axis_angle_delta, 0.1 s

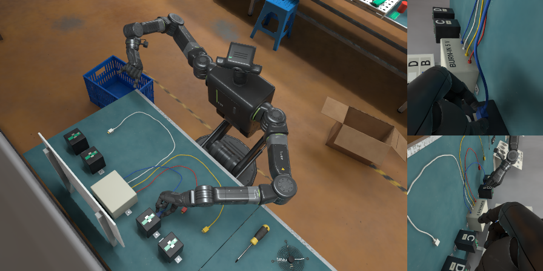R 399 -403 193, 71 0 -71, 1 100 0, 72, tips 15 -12 123, 15 106 124, 6 43 74, -10 40 67, -22 39 60. L 675 160 50, 70 0 -71, -1 100 -1, 5, tips 16 -32 124, 16 -60 125, 6 -45 63, -10 -43 56, -22 -42 51. Base. Camera 943 493 1221, -47 -34 -82, -70 70 11

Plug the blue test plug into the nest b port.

right position: 0.0 0.0 0.0; rotation: -0.01 1.00 0.00 0.1; gripper: 7.2; thumb: 0.0 0.0 0.0; index: 0.0 0.0 0.0; middle: 0.0 0.0 0.0; ring: 0.0 0.0 0.0; little: 0.0 0.0 0.0
left position: 0.3 0.1 -0.1; rotation: 0.02 -0.83 0.55 0.2; gripper: 0.0; thumb: 0.0 -1.4 -0.4; index: 0.2 1.3 -0.4; middle: 0.0 0.0 0.0; ring: 0.0 0.0 0.0; little: 0.1 0.1 0.0
base: 0.0 0.0 0.0
